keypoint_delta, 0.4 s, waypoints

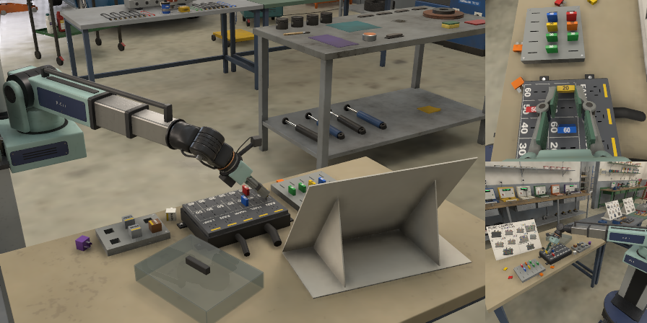R 34 728 1382, 59 74 31, 47 0 -88, 28. Base. Camera 812, -1 42 91, 100 2 0

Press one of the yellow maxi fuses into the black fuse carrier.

R500521500513499477487499524 B500500500
